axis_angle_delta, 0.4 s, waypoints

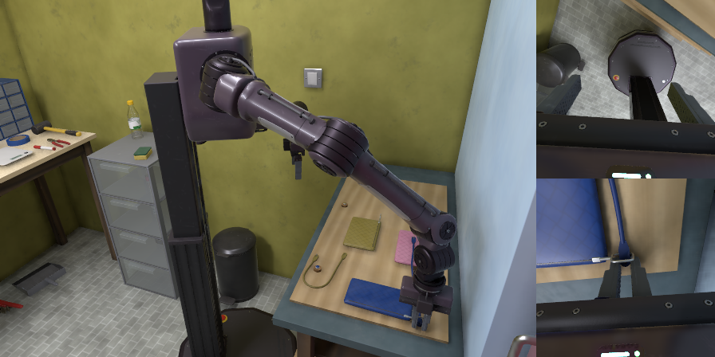R 511 -433 884, -1 0 -100, 90 -44 -1, 12. L 272 143 1041, 0 0 -100, 0 -100 0, 110. Base. Camera 145 -1073 1650, 2 88 -47, 100 -4 -4

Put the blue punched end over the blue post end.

right position: -3.2 -3.9 1.2; rotation: 0.01 -0.04 1.00 4.0; gripper: 0.0
left position: 0.0 0.0 0.0; rotation: -0.84 -0.54 0.00 0.1
base: 0.0 0.0 0.0
